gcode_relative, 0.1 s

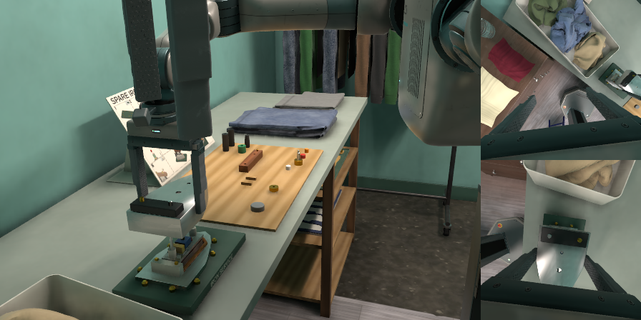R 572 53 168, 0 -1 -100, 96 -27 0, 114. L 444 480 470, 0 0 -100, 50 -86 0, 128. Base. Camera 338 871 565, 11 -93 -35, -99 -10 -4

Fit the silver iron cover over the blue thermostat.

T1 G91 G1 X-0.1 Y0.3 Z-4.2 A0.0 B0.0 C0.0 S102.8
